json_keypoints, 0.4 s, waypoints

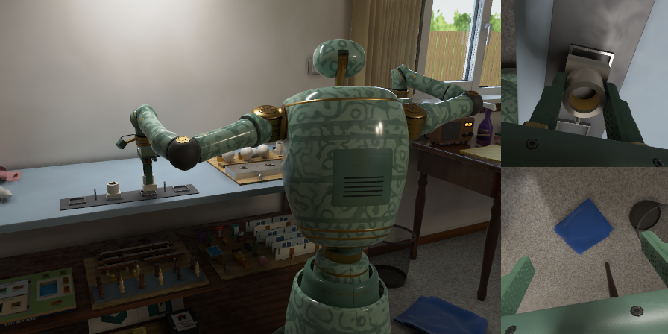R 455 -369 176, 0 0 -100, 99 17 -1, 110. L 208 633 61, 1 -1 -100, 97 24 1, 37. Base. Camera -1247 481 522, 95 -13 -28, -13 -99 1
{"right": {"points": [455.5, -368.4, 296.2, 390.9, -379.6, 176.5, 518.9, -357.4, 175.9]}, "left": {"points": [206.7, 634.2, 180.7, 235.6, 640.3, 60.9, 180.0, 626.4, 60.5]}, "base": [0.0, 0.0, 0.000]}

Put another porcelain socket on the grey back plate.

{"right": {"points": [455.5, -367.9, 296.2, 390.8, -379.2, 176.5, 518.9, -356.9, 175.8]}, "left": {"points": [208.8, 637.4, 174.7, 233.3, 642.6, 54.9, 187.3, 631.6, 54.4]}, "base": [0.0, -0.1, 0.000]}
